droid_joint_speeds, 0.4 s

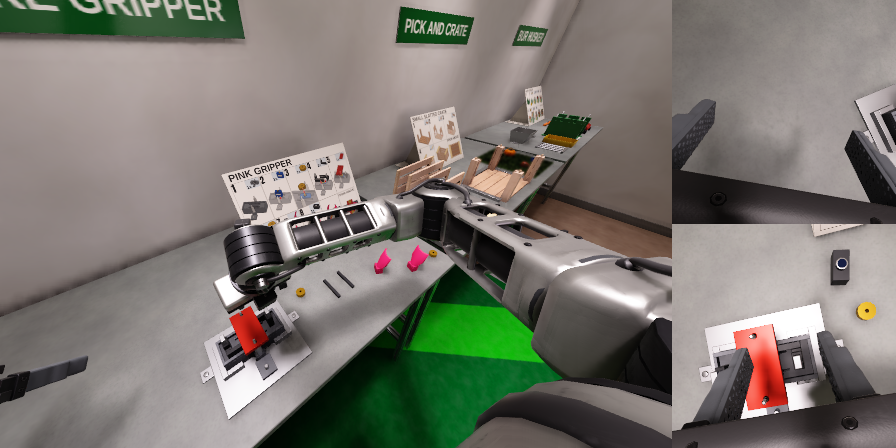R joints 74 22 -88 114 -131 86 77, 430 -7 139, 44 11 -89, 24 -97 0, 55. L joints -2 57 6 132 -122 79 14, 410 296 176, 55 -20 -81, -34 -94 0, 110. Torso joints 439. Base. Camera 118 -37 525, 71 -34 -61, -43 -90 0

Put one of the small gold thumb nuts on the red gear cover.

[0.07, 0.19, 0.17, -0.61, 0.80, 0.03, -0.84, 0.54, 0.00, 0.00, 0.00, 0.00, 0.00, 0.00, 0.00, 0.00, 0.000, 0.000, 0.000, 0.000]
